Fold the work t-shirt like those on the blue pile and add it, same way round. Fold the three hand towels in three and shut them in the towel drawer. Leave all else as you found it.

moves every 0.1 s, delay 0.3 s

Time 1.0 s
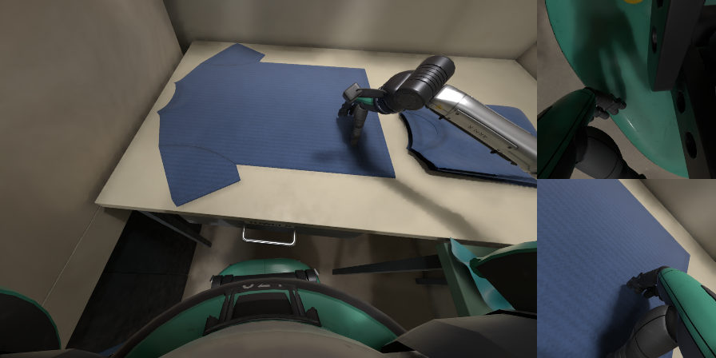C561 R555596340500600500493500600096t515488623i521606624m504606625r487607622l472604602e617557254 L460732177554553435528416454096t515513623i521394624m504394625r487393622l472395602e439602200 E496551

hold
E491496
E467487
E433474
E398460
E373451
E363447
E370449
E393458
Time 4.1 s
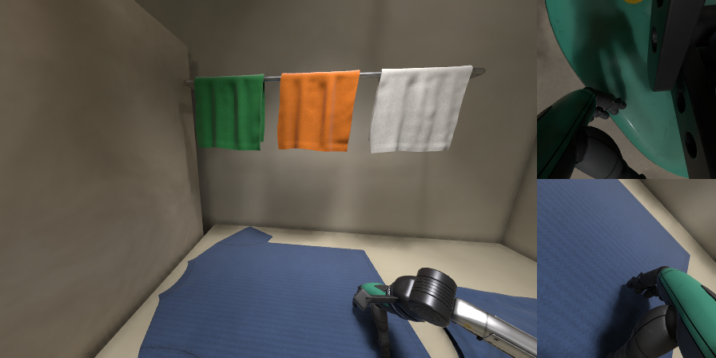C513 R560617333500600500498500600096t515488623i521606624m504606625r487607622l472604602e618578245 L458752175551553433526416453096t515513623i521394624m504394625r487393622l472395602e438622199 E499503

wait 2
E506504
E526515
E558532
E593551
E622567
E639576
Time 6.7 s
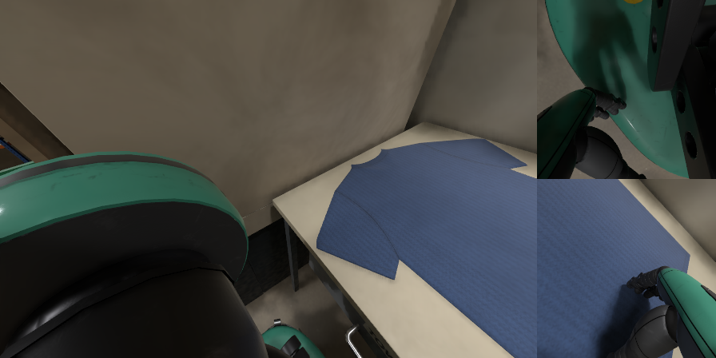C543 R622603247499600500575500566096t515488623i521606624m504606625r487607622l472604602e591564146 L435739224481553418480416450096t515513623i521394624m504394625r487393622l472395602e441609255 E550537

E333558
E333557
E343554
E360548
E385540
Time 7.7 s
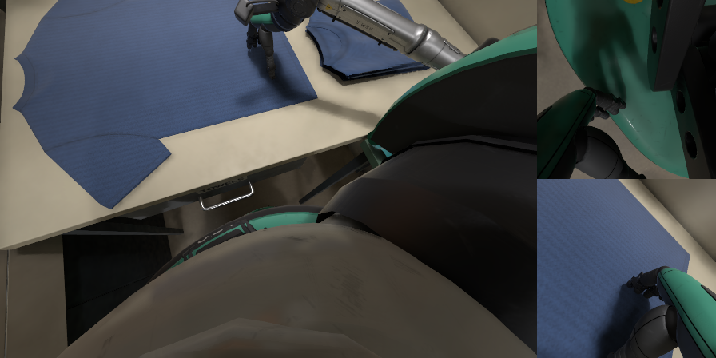C573 R496592357500600499448500585096t515488623i521606624m504606625r487607622l472604602e590553309 L487728168578553468546416472096t515513623i521394624m504394625r487393622l472395602e458598180 E469565

hold
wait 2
R500499500 L500499500
R500493500e501492500 L499495501e501495500
R500485500e501481499 L498488502e502488502
R500475500501500501500e502473499 L499479503501500501500e505479496
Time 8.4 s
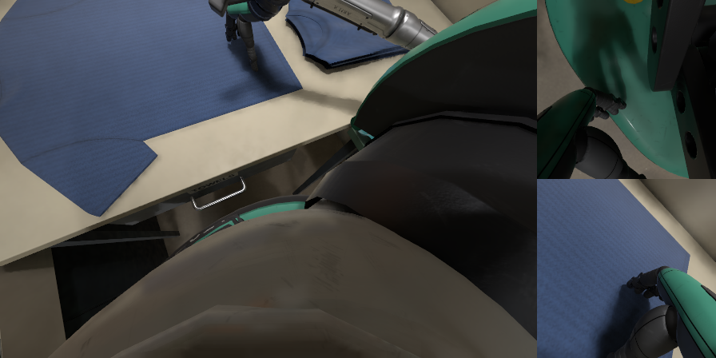C573 R489592357500600499443500582096t515488623i521606624m504606625r487607622l472604602e585553315 L490727168580553472548416475096t515513623i521394624m504394625r487393622l472395602e460598178 E466566

R501472499e501470498 L500473501e509472486
R501471499e500471498 L500471499e509471482
R500476500e499474498 L500474499e506475491
R499479500e499475498 L500476499e504477497
R499481501e499475498 L501478499e503479503
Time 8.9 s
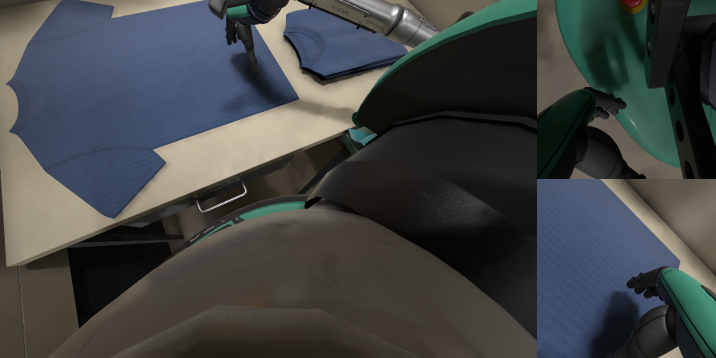C572 R487591360499600500443499582096t515488623i521606624m504606625r487607622l472604602e584553318 L488728172579554473548416474096t515513623i521394624m504394625r487393622l472395602e461599178 E466566

R500486500e499477498 L502482498499500499500e495483518
R501494499499500499500e499484498 L502490498e490492524
hold
hold
R499499501
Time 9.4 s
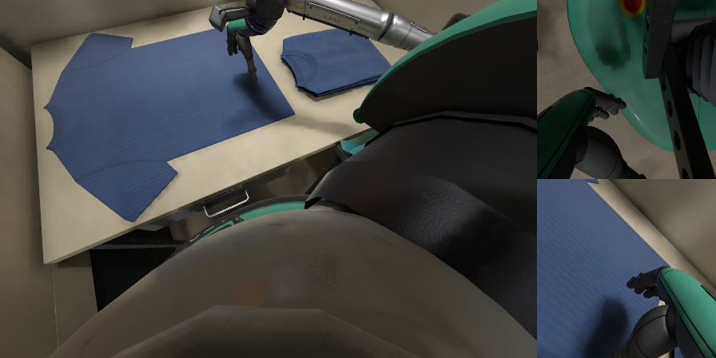C570 R483594364499600500443500582096t515488623i521606624m504606625r487607622l472604602e580553321 L486730176580554473548416475096t515513623i521394624m504394625r487393622l472395602e460600181 E466566

L500500500
E501499
E509486
E525460
E543432
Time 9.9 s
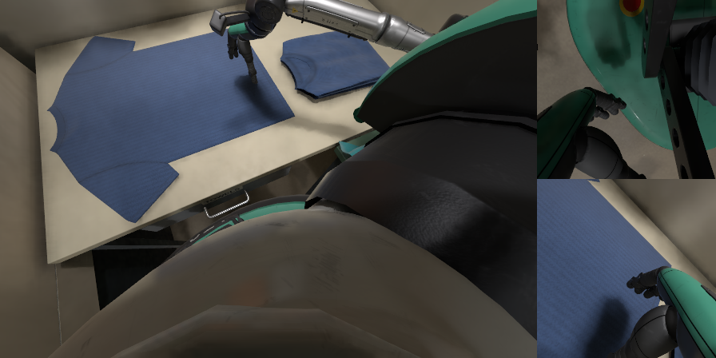C570 R484595364500600499443501582096t515488623i521606624m504606625r487607622l472604602e580552321 L486730175580553472548416475096t515513623i521394624m504394625r487393622l472395602e458600185 E466566

E553416
E549422
E533447
hold
hold
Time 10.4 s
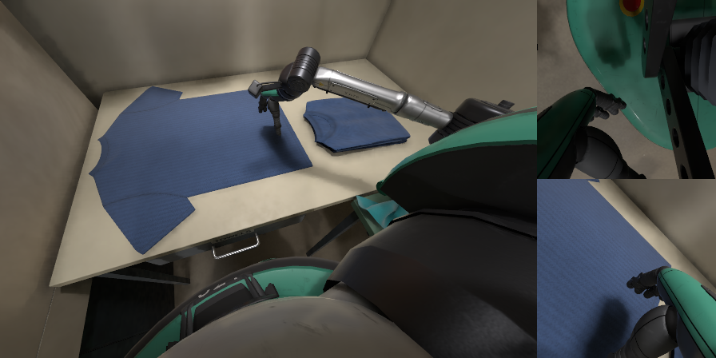C555 R506600361500600499457501590096t515488623i521606624m504606625r487607622l472604602e594557302 L477736174574553460543416468096t515513623i521394624m504394625r487393622l472395602e452606188 E475551

hold
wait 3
B499500499
B490500494
B476499486
B460499477
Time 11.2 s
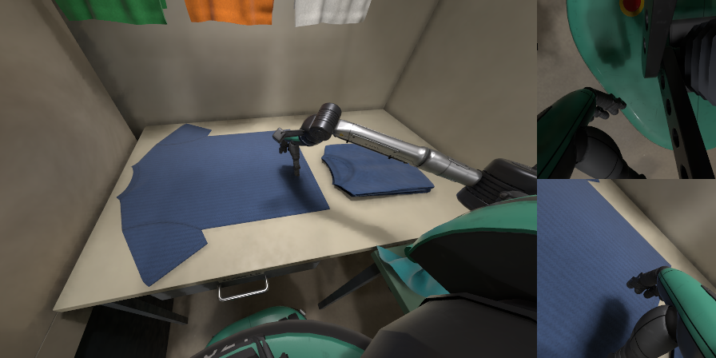C548 R517603358500600499465501594096t515488623i521606624m504606625r487607622l472604602e600560292 L473739175571553453540416464096t515513623i521394624m504394625r487393622l472395602e449609191 E480543

B449499470
B443499466
B444499466
B449499469
B460499475
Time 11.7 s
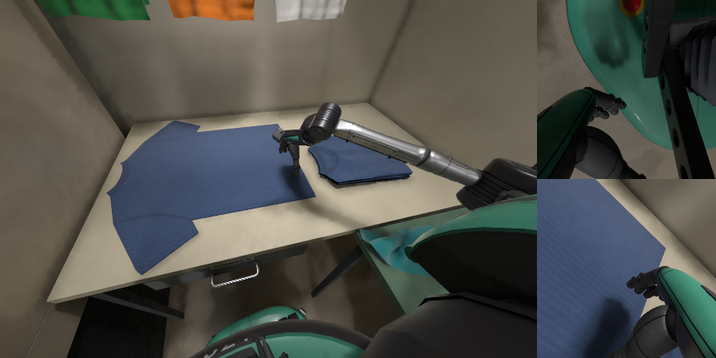C548 R517603358500600499465501594096t515488623i521606624m504606625r487607622l472604602e600560292 L473739174571553453540416464096t515513623i521394624m504394625r487393622l472395602e449609190 E480543

B475499484
hold
hold
hold
hold
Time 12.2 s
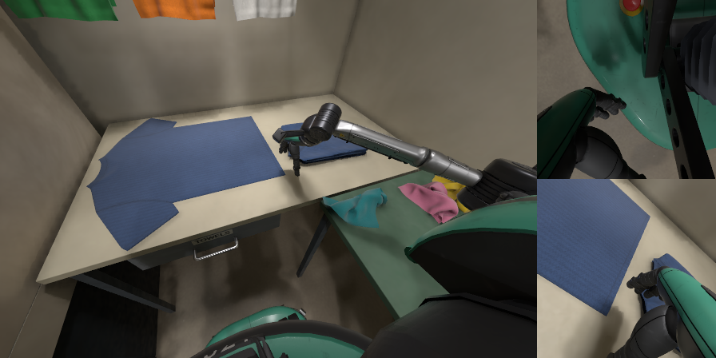C547 R517603359499600500465500594096t515488623i521606624m504606625r487607622l472604602e600560294 L472739176570554454540416464096t515513623i521394624m504394625r487393622l472395602e448609193 E480543

R501498497
hold
hold
hold
hold
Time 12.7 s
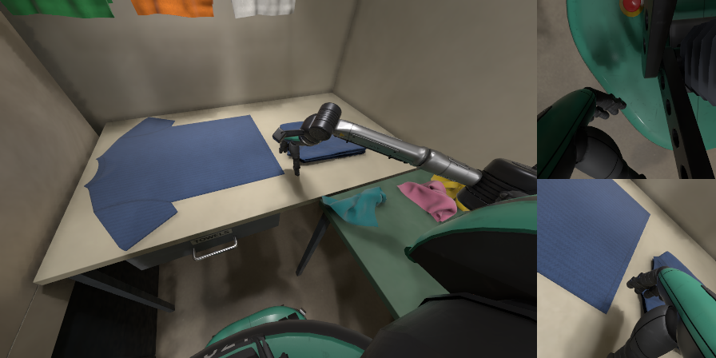C548 R517603358500600499465501594096t515488623i521606624m504606625r487607622l472604602e600560292 L473739175571553453540416464096t515513623i521394624m504394625r487393622l472395602e449609191 E480543

hold
hold
hold
hold
Le504500502
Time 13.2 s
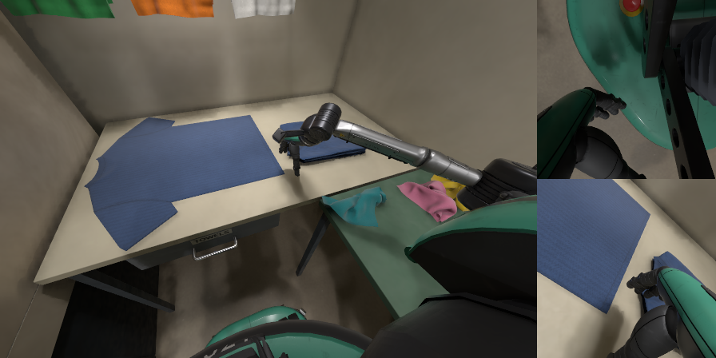C548 R517603358500600499465501594096t515488623i521606624m504606625r487607622l472604602e600560292 L473739175571553453540416464096t515513623i521394624m504394625r487393622l472395602e449609191 E480543

hold
hold
L499500499e503500503
L494498501501501501500t500498501i500501500m500501500r500503500l500502501
L490493507502503503500t500490503i500505502m500503501
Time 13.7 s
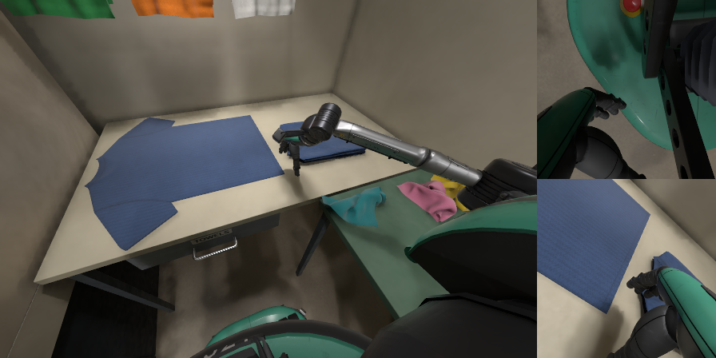C548 R517603358500600499465501594096t515488623i521606624m504606625r487607622l472604602e600560292 L473739175571553454540416464096t515513623i521394624m504394625r487393622l472395602e450609191 E480543

L485489510503505505500t500497501i500502501m500502500r500502500
L483487512504506505500t500501500
L479486512504506506500t500501499i500502500m500502499r500502500l500501501
L473482517506508508500t500497501m500499500e509486472
L469477522507510509500t500498500i500498499m500501500r500501500e500484466
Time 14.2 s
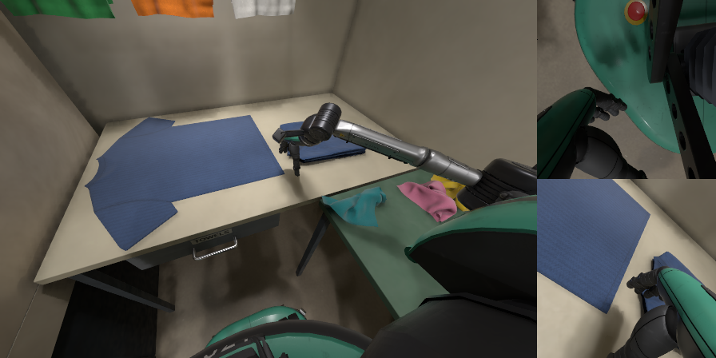C548 R517603358500600499465501594096t515488623i521606624m504606625r487607622l472604602e600560292 L469737177567557452542418460095t515506625i521397625m504396626r488396622l472398603e457606184 E480543

L469475525508511509500t500498500i500499499m500505500r500503500l500502501e490483465
L472474526508511510500t500496500i500498499m500505500r500505500l500503502e484484468
L475474528508511510500i500498499m500505500r500505500e483485473
L479474530508511509500t500495500i500500498m500505500r500505500l500503501e481487478
L482473532508510507500i500502498m500505500r500504500l500503502e477489482
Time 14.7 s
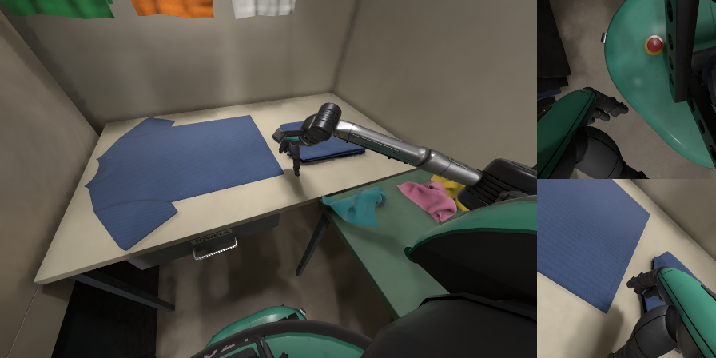C548 R517603358500600499465501594096t515488623i521606624m504606625r487607622l472604602e600560292 L454727186550571450545429445090t515506624i521403627m504398625r488398622l472399604e460599169 E480543

L484472534507508506500t500493501i500497499m500502500r500502500e474490485
L484471537507505504500t499500500i500495499m500501500l500501500e479494491
L485471539506504503500t499497500i500503500m500505500r500505500l500502501
L485471539505504502500i500510499l500504502
L485472538505504502500i500511500m500505500r500505500l500506502
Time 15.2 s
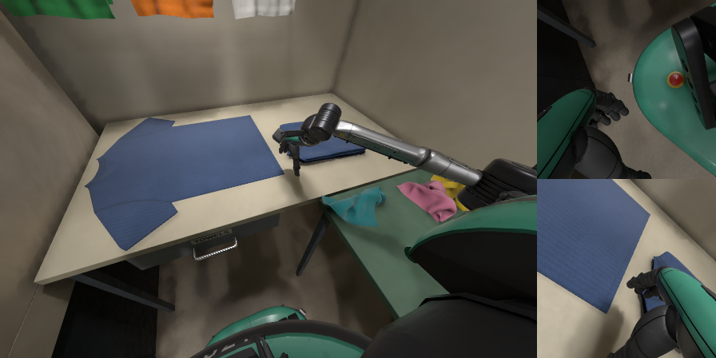C548 R517603358500600499465501594096t515488623i521606624m504606625r487607622l472604602e600560292 L442714202529584453544445429079t516499625i521405626m504406625r488406622l472405607e450592158 E480543

L484471538505504502500t500498500i500503500m500505500r500505500l501503501
L484470539505504502500t500497500i500505500m500505500r500505500l501505500
L485469539505504502500m500505500r500505500
L486469538505504503500t500498500l500503500
L486468536506504503500t500497500i500502500
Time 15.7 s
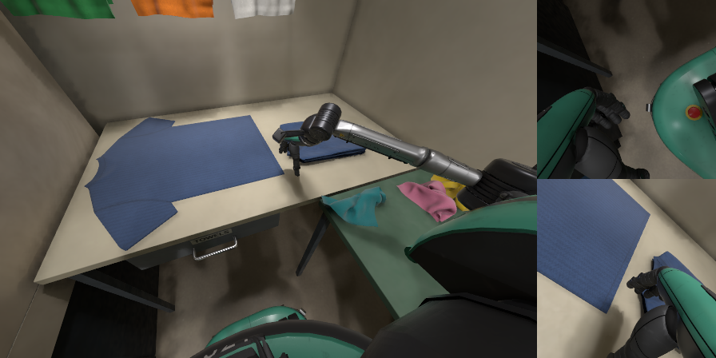C548 R517603358500600499465501594096t515488623i521606624m504606625r487607622l472604602e600560292 L434699222521589460541455421068t515496625i521413626m504412625r488412621l472411609e445592157 E480543

L487466534506504503500
L487464533505504502500t500497500
L488462532505504502500i500502500m500502500
L488460529504503502500t500501500i501500500m499500500
L489458525503502502500t500499500i500501500m500501500
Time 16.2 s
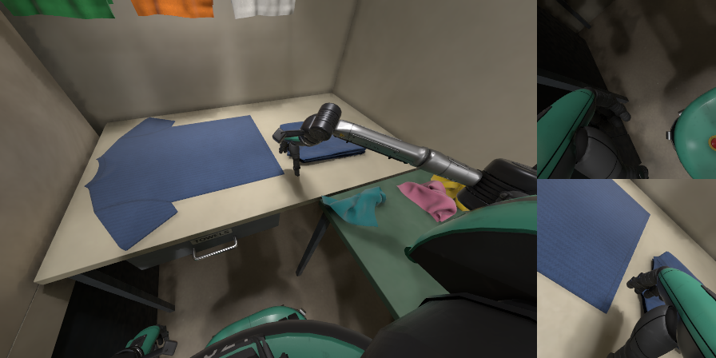C548 R517603358500600499465501594096t515488623i521606624m504606625r487607622l472604602e600560292 L427683242514594468537465414060t515492625i521417625m504417625r488417622l473415609e439594160 E480543

L491456522502500501500i500499500m500499500
L492454519502500500500
L492452517502500500500
L492452516
L493453516501500500500
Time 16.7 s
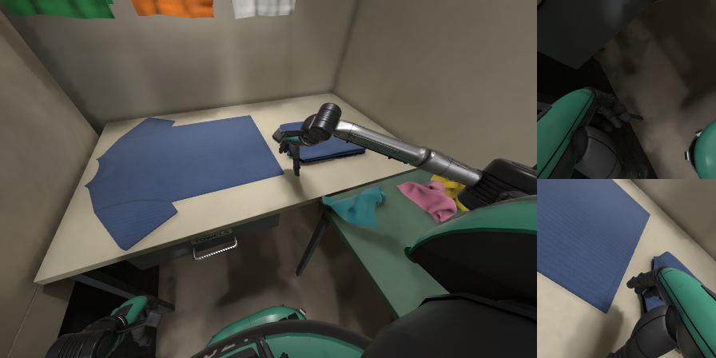C548 R517603358500600499465501594096t515488623i521606624m504606625r487607622l472604602e600560292 L421662257510596473534472410057t515490625i521418625m504418625r488417622l473415609e433596164 E480543

L493454517501500500500
L491455520501500501500
L489456523502500501500
L487458525504500501500
L485461527506500502500
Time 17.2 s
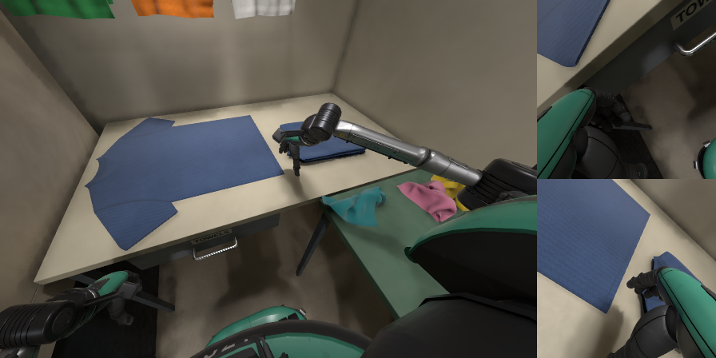C548 R517603358500600499465501594096t515488623i521606624m504606625r487607622l472604602e600560292 L417638265509597476534474410058t515490625i521417625m504417625r488417622l473415609e427599172 E480543

L482465531507500503500
L480471534508500503500
L479479539509500503500
L480486542509500503500
L480492543509500504500
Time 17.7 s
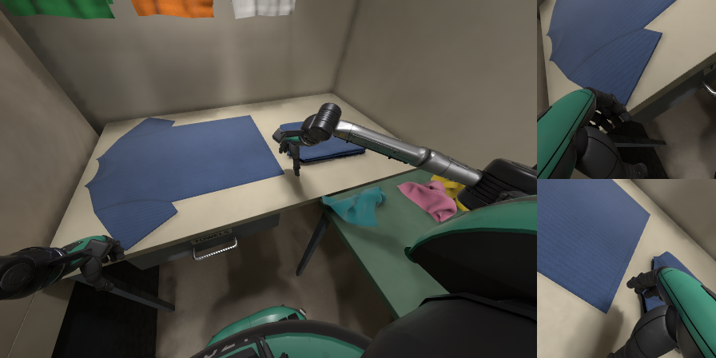C548 R517603358500600499465501594096t515488623i521606624m504606625r487607622l472604602e600560292 L410617279506599484535483408058t515490625i521417625m504417625r488417622l473415609e418602189 E480543

L483495538508500503500
L490498523505500502500
hold
hold
hold
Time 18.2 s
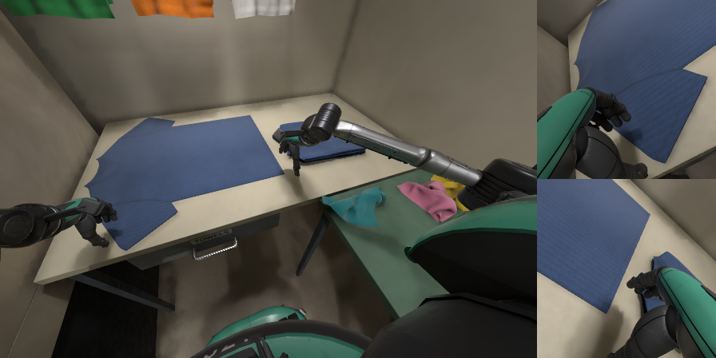C548 R517603358500600499465501594096t515488623i521606624m504606625r487607622l472604602e600560292 L399610300501600498535498406058t515490625i521417625m504417625r488417622l473415609e412602204 E480543

hold
hold
R499500499
R496501497498500503500
R491503493496501507500
R486504489493502511500
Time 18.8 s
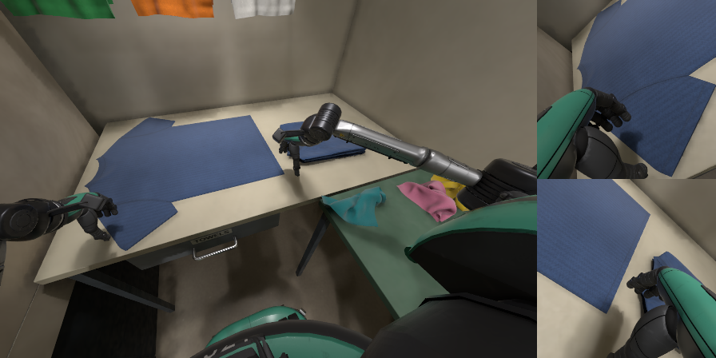C548 R517603358500600499465501594096t515488623i521606624m504606625r487607622l472604602e600560292 L398610302500600500535500406058t515490625i521417625m504417625r488417622l473415609e412602206 E480543

R480504484490502515500
R475502480487503520500
R471500476484505525500e505500495
R468496474481508528500e505500494
R467491473477510531500e505501493
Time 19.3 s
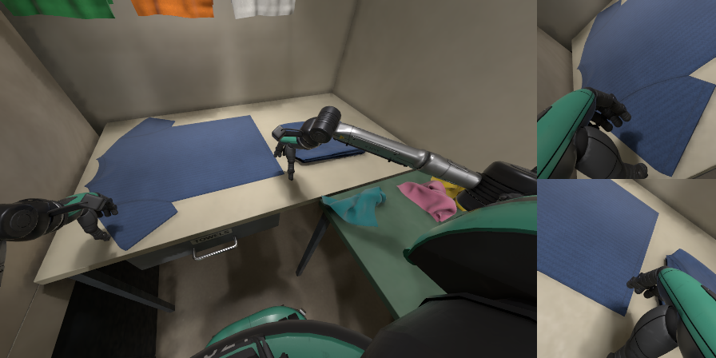C548 R511605353485598490466505594096t515488623i521606624m504606625r487607622l472604602e601561291 L398610302500600500535500406058t515490625i521417625m504417625r488417622l473415609e412602205 E480543

R467483474473513534500e505502492
R469477477468516536500e506503492
R472470483464519538500e506503492
R478465493461522540500e506504491
R485460505457525542500e505504491
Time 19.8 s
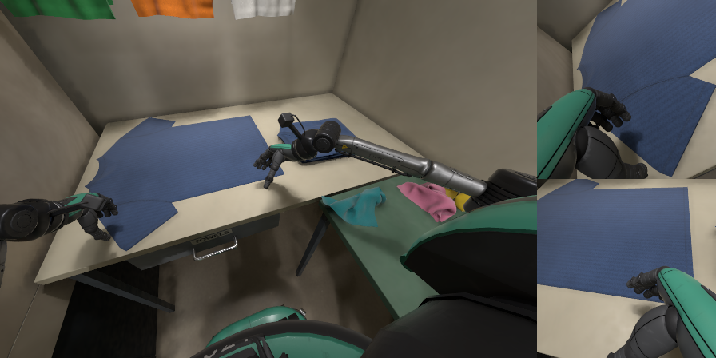C548 R493600339438570464474524593096t515488623i521606624m504606625r487607622l472604602e603562288 L398610302500600500535500406058t515490625i521417625m504417625r488417622l473415609e412602205 E480543

R493456520451528545500e502507493
R501454537446531549500
R511461551442533552500
R521472559440533555500
R529489560439533556500e486518503
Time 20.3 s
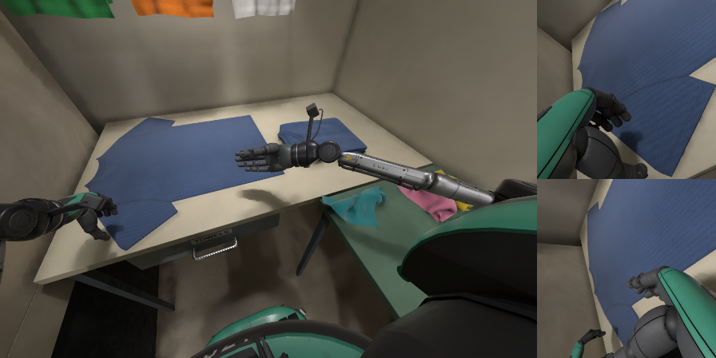C548 R482578339403484480474569568096t515488623i521606624m504606625r487607622l472604602e605564284 L398610302500600500535500406058t515490625i521417625m504417625r488417622l473415609e412602206 E480543

R535509554440532557500e485517504
R538527545442531557500e484517504
R537542534444532556500e483518503
R534548524447533555500e481517504
R528548515450534553500e479516505
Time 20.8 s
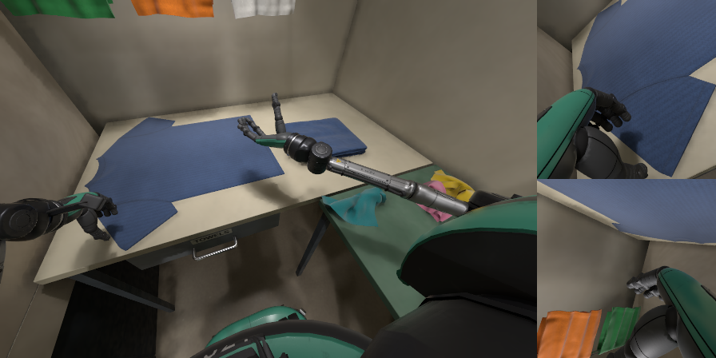C548 R495566371467443575425564515096t515488623i521606624m504606625r487607622l472604602e600572285 L398610302500600500535500406058t515490625i521417625m504417625r488417622l473415609e412602205 E480543

R522542508454534551500e478515507
R513533502459533547500e477513508
R506525497463530542500e477511508
R499518492467527538500e478509508
R494514488469524533500e480507507
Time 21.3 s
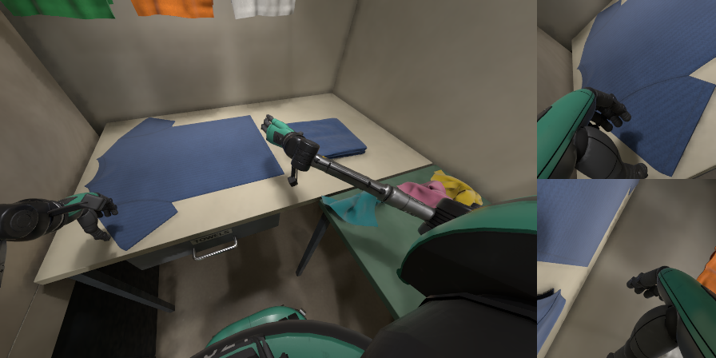C548 R514592383536535587408496539096t515488623i521606624m504606625r487607622l472604602e590581287 L398610302500600500535500406058t515490625i521417625m504417625r488417622l473415609e412602205 E480543

R490510485472521528500e482506507
R488505485476517523500e484504506
R488503486479514519500e486504504
R490500488483511515500e489502503
R492500490487508510500e492501502
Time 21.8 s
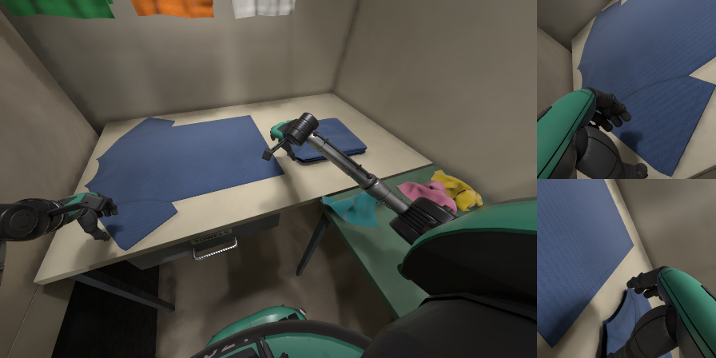C548 R513604376521593531446485583096t515488623i521606624m504606625r487607622l472604602e580585290 L398610302500600500535500406058t515490625i521417625m504417625r488417622l473415609e412602205 E480543

R495500493492505506500
R498499497496502503500
R500500499
hold
hold
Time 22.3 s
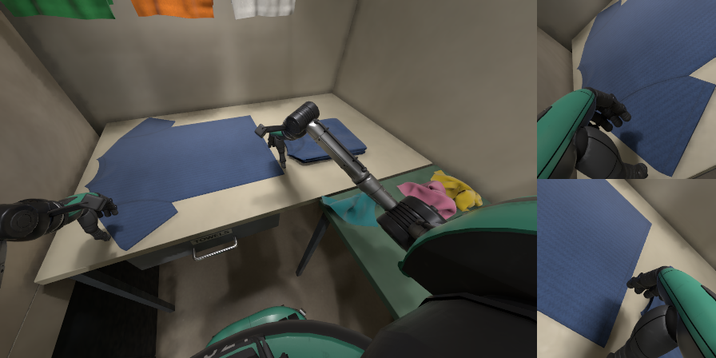C548 R507606369501600501465499594096t515488623i521606624m504606625r487607622l472604602e575587292 L398610302500600500535500406058t515490625i521417625m504417625r488417622l473415609e412602205 E480543

R499502503t500505501i500495501m500495500r500495500l500497502 L501502501
R499506507t500507501i500493501m500492500r500492500l500495503 L502504502
R498511511t500508501i500493501m500488500r500488500l500491504 L503508503
R497515513t500508500i500493500m500489500r500494500l501491504 L504511504
R497518512t500511500i500489500m500489500r500492500l501492503 L504513504
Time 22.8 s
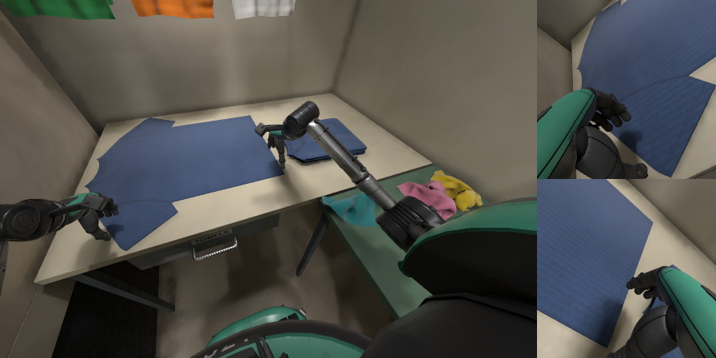C548 R507606370500600500465500594096t515491624i521602625m504603625r488604622l472603603e574587292 L399611303500600500535500406058t515490625i521417625m504417625r488417622l473415609e412602206 E480543

R498519511t500505501i500498500m500499500r500495500l500497502 L503514503
R499519509t500516501i500493501m500496500r500492500l500495502 L502515502
R499520507t500504500i500497500m500496500r500497500l500494501 L502515502
R499522504t500504499i500493499r500495500 L502516502
R499521502i500499499m500495500r500496500 L501516502
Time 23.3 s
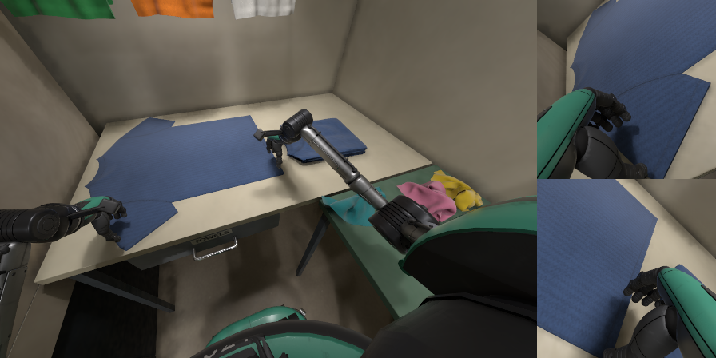C548 R506615376500600500465500594073t515503625i521592626m504590625r488591622l472592608e571587293 L400617304500600500535500406058t515490625i521417625m504417625r488417622l473415609e414603205 E480543

R499517501t500501500i500496500r500496500 L500514501
R500512501t500511499i500494500m500496499 L500510500
R500507500t500501500i500498500m500499500 L500505500
L500502500
hold
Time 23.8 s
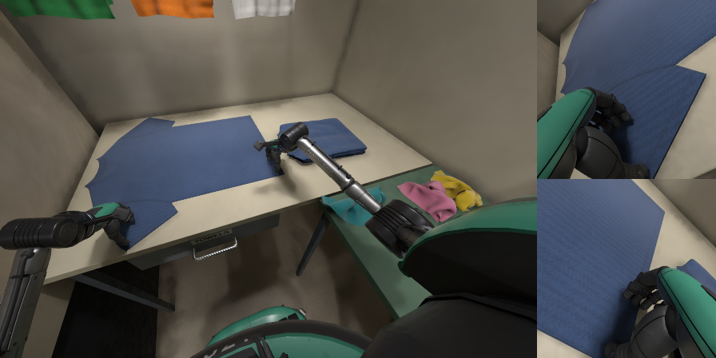C548 R505625378500600500465500594058t515510625i521584625m504583625r488584622l473586609e569589292 L401625305500600500535500406058t515490625i521417625m504417625r488417622l473415609e416604203 E480543

hold
R500501500 L500502500
R500503500 L500504500
R500503500
hold
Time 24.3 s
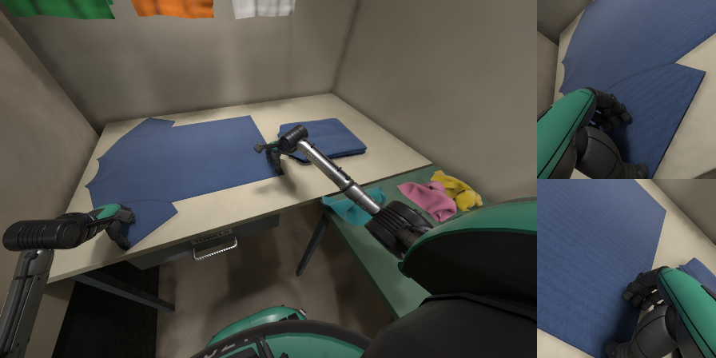C548 R505626378500600500465500594057t515511624i521583625m504583625r488584622l473586609e569590291 L401626305500600500535500406058t515490625i521417625m504417625r488417622l473415609e416604203 E480543

Rm500501500
Lt500500499
Rt500502500i500497500m500498500r500497500l500497500 Lt500498499i500503500m500503500r500503500l500503500
Rt500508500i500496500r500494500l500493500 Lt501494500m500502500r500506500l500506500
Rt501517498i500491499m500495499r500494500 L500502500t501482498i500510499m500505499r500506500l500506500
Rt501523496i500488499m500494499r500495500l500496500 Lt502473495i500515498m500508498r500505500l500504500
Rt501515497m500494499r500495500l500496500 Lt501481497i500512499m500508499r500505500l500504500
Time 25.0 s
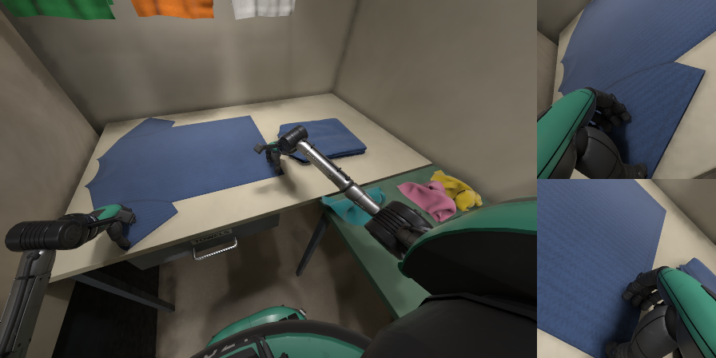C548 R505627378500600500465500594056t515511624i521583625m504582625r488583622l473585609e569590291 L401627306500600500535500406057t515489624i521417625m504417625r488417622l473416609e416604203 E480543

Rt500505499m500495500r500495500l500495500 Lt500493499m500506500r500505500l500505500
Rt500496501i500499500m500498500r500498500l500498500 Lt499504502i500500501m500501501r500502500l500502500
Rt499489503i500504501m500502501r500502500l500502500 Lt499513503i500495501m500498501r500498500l500498500
Rt499486502i500506501m500504501r500504500l500505500 Lt499517503i500492501m500496501r500495500l500495500
Rt499488502i500506501r500504500 Lt499515502i500492501m500496501
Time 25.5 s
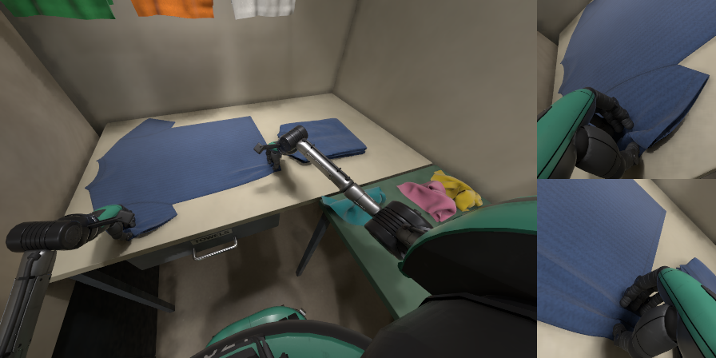C548 R505627378500600500465500594025t516532621i521571624m504574624r488574622l472576609e569590291 L401627306500600500535500406021t516465621i521431624m504427624r488426622l473424609e417604202 E480543

Rt500491501i500505501 Lt500512501i500493500m500497501
R500502500t500494501i500504501m500502501 Lt500509500i500495500
Ri500504500 Lm500498500
Rt500502500i500499500m500498501r500497500l500497500 Lt500499500i500502500m500502500r500503500l500503500
Rt500506499i500496499m500499499r500494500l500494500 Lt501492500m500502500r500505500l500505500
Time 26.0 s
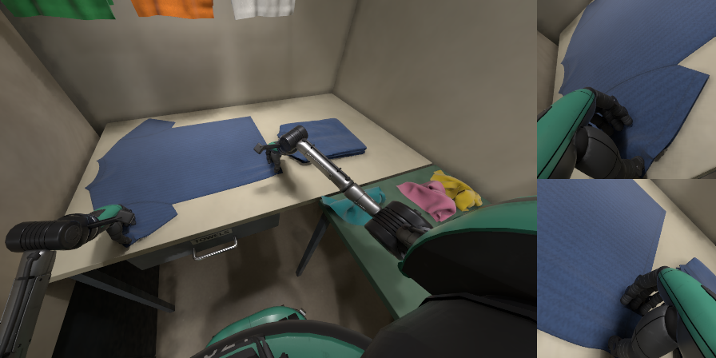C548 R505627378500600500465500594044t515517624i521576625m504577625r488577622l472580609e569590291 L401627306500600500535500406044t515483624i521423625m504423625r488422622l473420609e416604203 E480543

Rt501515498i500491499m500496499r500494500l500494500 Lt501480497i500509499m500505499
Rt502523495i500488498m500495499 Lt502470493i500514498m500507498
Rt502525494i500487498m500493499r500497500l500497500 Lt503470491i500516497m500509498r500503500l500503500
Rt501519495i500488498m500493499r500496500l500496500 Lt502482495m500509499r500506500l500506500
Rt500508498m500494500r500494500l500494500 Lt500496500m500507500r500508500l500508500
